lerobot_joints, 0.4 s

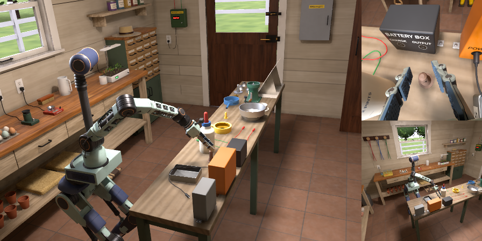R joints 9 46 58 99 93 -38 71, 627 331 116, 59 24 -77, 38 -93 0, 46. Torso joints 227. Base. Camera 1196 -1373 1078, -37 84 -40, 92 37 -7
{"j1.pos": 8.6, "j2.pos": 45.7, "j3.pos": 57.7, "j4.pos": 98.7, "j5.pos": 93.1, "j6.pos": -38.0, "j7.pos": 71.1, "grip.pos": 33, "t1.pos": 227.2, "forward.pos": 0.0, "left.pos": 0.0, "turn_left.pos": 0.0}

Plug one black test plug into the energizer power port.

{"j1.pos": 8.7, "j2.pos": 46.6, "j3.pos": 58.2, "j4.pos": 98.6, "j5.pos": 91.9, "j6.pos": -38.4, "j7.pos": 71.8, "grip.pos": 33, "t1.pos": 226.9, "forward.pos": 0.0, "left.pos": 0.0, "turn_left.pos": 0.0}
